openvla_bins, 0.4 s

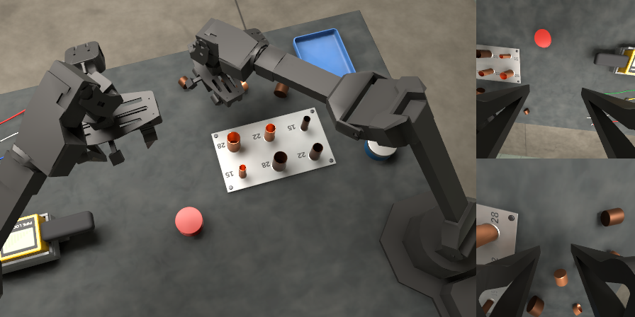R -47 -138 916, -1 35 94, -53 -79 29, 39. L -179 -17 671, 3 33 94, -95 30 -8, 66. Camera 859, 0 -36 -93

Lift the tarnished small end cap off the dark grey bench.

130 120 131 128 129 128 150 128 128 128 128 128 128 255
